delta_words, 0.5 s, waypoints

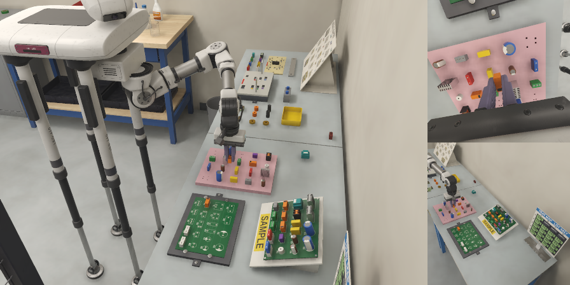R 29 876 1125, 0 100 0, -97 0 24, 12. Base. Camera 952, -2 58 81, 100 4 0

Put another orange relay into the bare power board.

R left 89 down 14 near 191 tipaway 0 close 4
